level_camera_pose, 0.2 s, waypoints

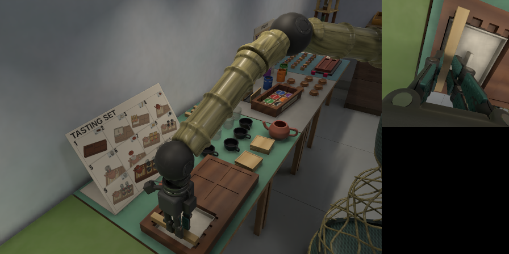R -60 632 476, -3 100 2, 57 0 82, 18. Camera 1460, -2 56 83, 100 4 0
R485658369497600502557500582018

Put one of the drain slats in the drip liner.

R485659369497600502557500582012
